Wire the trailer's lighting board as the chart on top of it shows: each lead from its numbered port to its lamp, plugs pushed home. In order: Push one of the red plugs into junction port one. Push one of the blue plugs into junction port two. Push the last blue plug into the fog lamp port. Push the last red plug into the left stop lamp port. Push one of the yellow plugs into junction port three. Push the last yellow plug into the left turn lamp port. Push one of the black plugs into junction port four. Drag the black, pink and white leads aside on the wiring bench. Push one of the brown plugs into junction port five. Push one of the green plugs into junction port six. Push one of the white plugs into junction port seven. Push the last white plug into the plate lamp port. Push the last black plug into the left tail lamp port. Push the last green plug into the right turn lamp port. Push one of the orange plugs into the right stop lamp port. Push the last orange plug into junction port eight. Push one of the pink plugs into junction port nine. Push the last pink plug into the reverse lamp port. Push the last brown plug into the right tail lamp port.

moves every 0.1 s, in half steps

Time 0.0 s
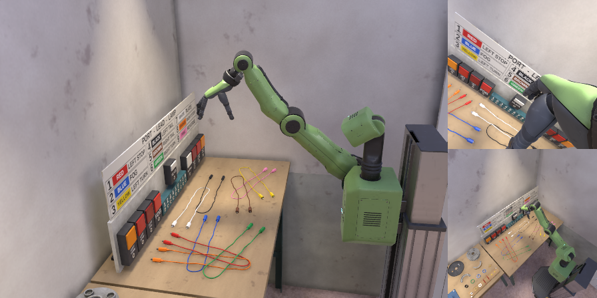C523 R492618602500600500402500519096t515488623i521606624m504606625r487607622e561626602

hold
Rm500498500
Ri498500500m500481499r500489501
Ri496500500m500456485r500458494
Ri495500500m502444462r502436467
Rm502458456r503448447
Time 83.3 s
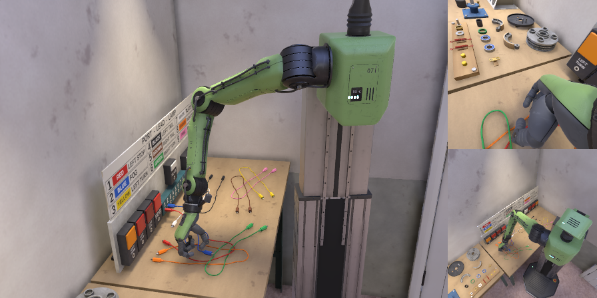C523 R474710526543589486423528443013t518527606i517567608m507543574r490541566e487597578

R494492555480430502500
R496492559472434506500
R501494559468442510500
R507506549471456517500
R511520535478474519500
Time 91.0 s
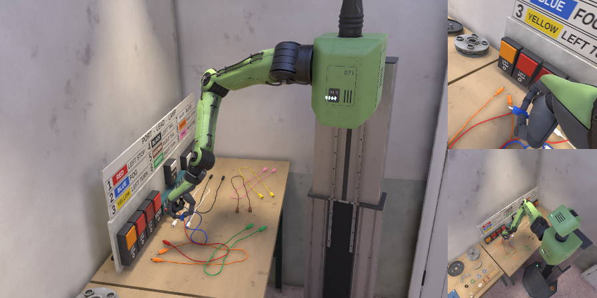C523 R459695557511597479401511499001t518534606i519556608m507545563r490543556e494590613

B504500451
R501498498 B503500463
B502500475
B501500489
R499500497
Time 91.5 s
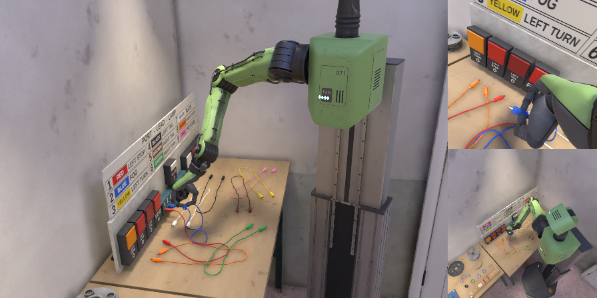C523 R460695572508597478401511511001t518534606i519556608m507545563r490543556e502590624

hold
hold
hold
R499504502498516503500
R498510503495536504500
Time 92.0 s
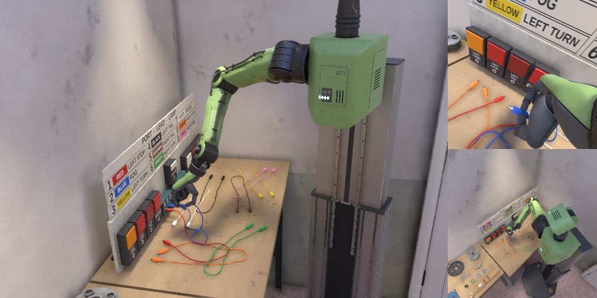C523 R460695572506597477402510516001t518534606i519556608m507545563r490543556e503592624

R497514505494552506500
R497518505495562508500
R495520504497566508500t501510496i502489492
R493520503499566506500t500509496
R493518503501566506500
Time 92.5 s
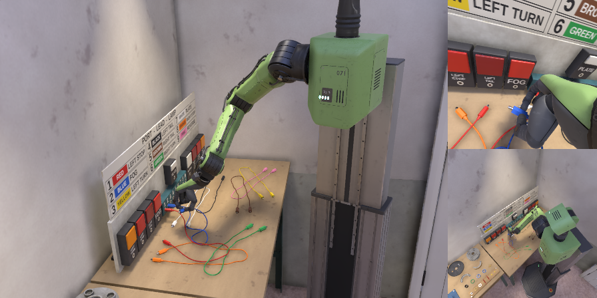C523 R458700573486596475425506566001t518534606i520556608m507545563r490543556e516611621

R495518504502568504500t501509496
R493518503505568503500t501511494i501488491
R493518503508566503500t501514493i502486489
R492516502512566500500t502516492i502484488
R489516503514566500500t502518490i502483486
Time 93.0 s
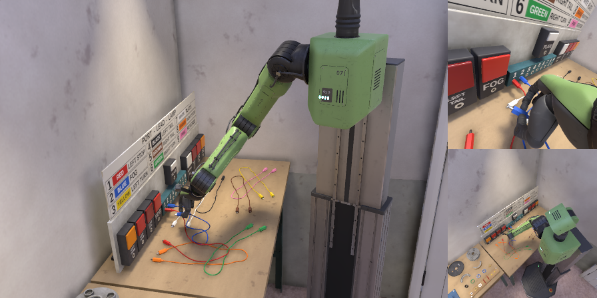C523 R456705575473596495480500598001t518534606i519556608m507545563r490543556e519629602

R482518503515564498500t503520489i504481485
R476520504517558496500t503521488i505480484
R468518506512542496500
R461518509507524497500
R462514512501510498500
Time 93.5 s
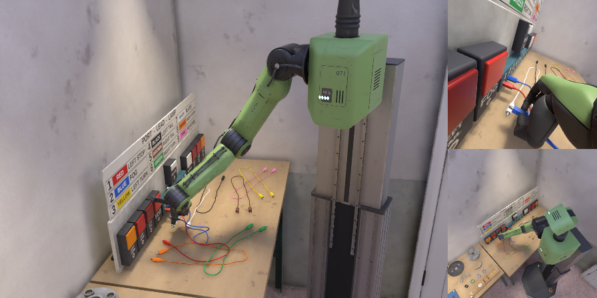C523 R449711576478596517525488596001t518534606i519556608m507545563r490543556e508635578

R470508510
R484504507
R494502501499498502500t502519489i504482485
Rt501515492i503485489m500500499r500500499
Rt501510495i503489492
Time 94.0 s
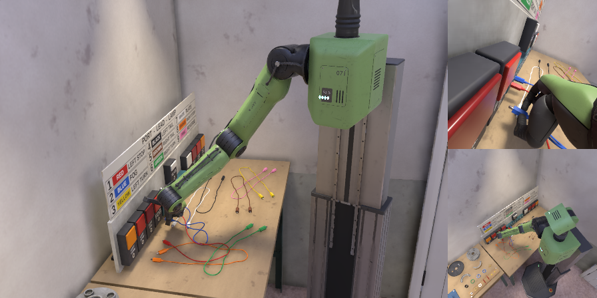C523 R445712578478596516525489596001t518534606i519556608m507545562r490543556e505634575

R502498501t501509496i502490493
hold
Rm500500501
hold
hold
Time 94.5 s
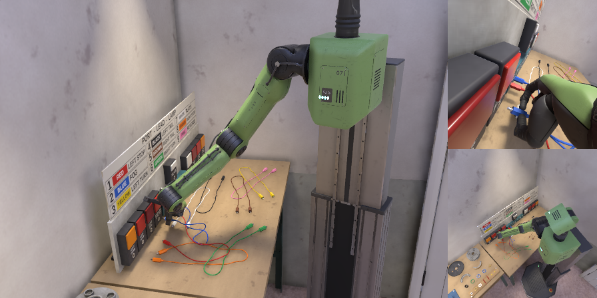C523 R445712578478596516525489596001t518534607i523556608m507545562r490543555e506634576

hold
R492500502501492491500
R485500502501486484500
R482498503499490490500
R482498503499496497500
